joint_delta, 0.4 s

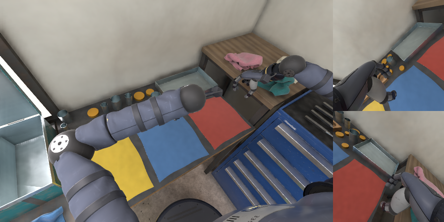R joints 90 73 -82 111 78 -67 26, 528 -324 158, -6 -2 -100, 97 24 -6, 45, tips 15 17 124, 24 77 125, 6 77 125, -10 40 66, -22 39 60. L joints 84 25 -75 116 53 -103 84, 498 34 175, 0 0 -100, -100 -4 0, 45, tips 15 -17 124, 24 -77 125, 6 -76 125, -10 -40 66, -22 -39 60. Torso joints 619. Base. Camera 170 213 665, 55 -26 -80, -33 -94 8

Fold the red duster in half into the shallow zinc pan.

R463520482507475565484501t500499500i500500500m500500500r500500499l500499500 L522390428431488515577501t500501500i500500500m500500500r500500499l500501499 T501
